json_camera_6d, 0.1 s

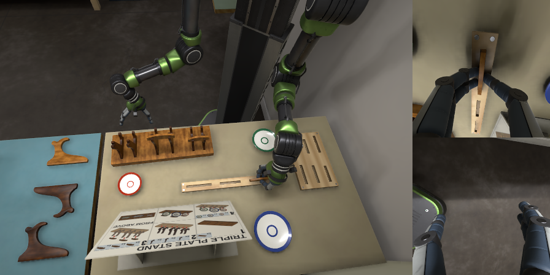R -361 -83 1149, -21 68 71, -95 3 -32, 126, tips 0 -75 146, 12 74 147, -12 74 147. L 229 169 909, -20 37 91, 9 93 -35, 5, tips 0 11 146, 12 -11 147, -12 -11 147. Base. Camera 1759, 4 -46 -89
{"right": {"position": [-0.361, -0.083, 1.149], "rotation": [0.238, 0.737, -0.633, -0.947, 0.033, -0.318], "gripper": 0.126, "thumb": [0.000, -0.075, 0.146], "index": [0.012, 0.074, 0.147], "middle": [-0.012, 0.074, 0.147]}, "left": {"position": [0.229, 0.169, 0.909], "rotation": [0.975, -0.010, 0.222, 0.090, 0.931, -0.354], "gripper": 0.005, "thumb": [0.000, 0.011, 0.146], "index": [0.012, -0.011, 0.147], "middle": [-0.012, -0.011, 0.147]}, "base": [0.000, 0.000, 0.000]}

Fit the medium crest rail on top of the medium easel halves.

{"right": {"position": [-0.361, -0.083, 1.149], "rotation": [0.238, 0.737, -0.632, -0.947, 0.033, -0.319], "gripper": 0.126, "thumb": [0.000, -0.075, 0.146], "index": [0.012, 0.074, 0.147], "middle": [-0.012, 0.074, 0.147]}, "left": {"position": [0.229, 0.168, 0.910], "rotation": [0.975, -0.011, 0.221, 0.090, 0.933, -0.349], "gripper": 0.000, "thumb": [0.000, -0.011, 0.133], "index": [0.012, 0.006, 0.138], "middle": [-0.012, 0.007, 0.138]}, "base": [0.000, 0.000, 0.000]}
